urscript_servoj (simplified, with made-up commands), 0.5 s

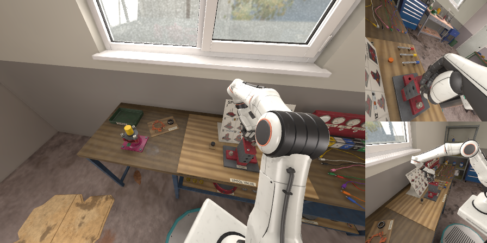R joints -27 36 77 -68 122 100, 590 145 215, -2 -5 -100, -36 -93 6, 6, tips 21 55 176, 33 80 177, 9 83 178, -14 57 88, -30 57 79. Torso joints 591. Base. Camera 7 204 807, 56 40 -73, 58 -82 0
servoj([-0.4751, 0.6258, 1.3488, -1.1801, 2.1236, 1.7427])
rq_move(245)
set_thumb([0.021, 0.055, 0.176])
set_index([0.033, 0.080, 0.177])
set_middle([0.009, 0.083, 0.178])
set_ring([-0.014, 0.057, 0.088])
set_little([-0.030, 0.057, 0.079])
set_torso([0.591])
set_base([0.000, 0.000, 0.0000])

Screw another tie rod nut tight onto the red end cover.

servoj([-0.4475, 0.6807, 1.2617, -1.1917, 2.2563, 1.7684])
rq_move(255)
set_thumb([0.027, 0.090, 0.160])
set_index([0.030, 0.066, 0.171])
set_middle([0.007, 0.064, 0.168])
set_ring([-0.015, 0.058, 0.081])
set_little([-0.030, 0.059, 0.073])
set_base([0.000, 0.000, -0.0001])
